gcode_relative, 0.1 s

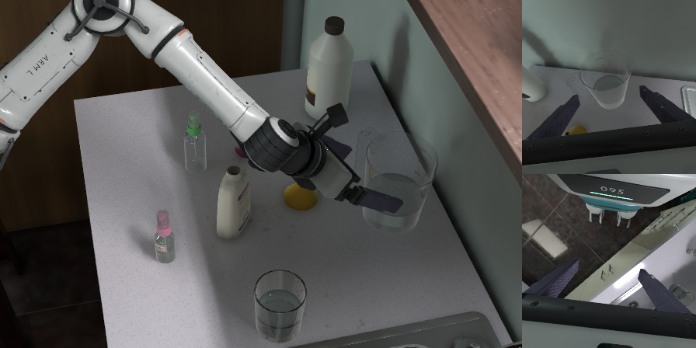R 304 16 1233, 0 0 -100, 0 100 0, 128. L 489 680 1043, 27 69 -67, 93 -37 0, 128. Camera 903 -213 2063, -40 56 -72, 80 60 2

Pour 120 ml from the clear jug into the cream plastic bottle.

T2 G91 G1 X0.4 Y-0.5 Z1.6
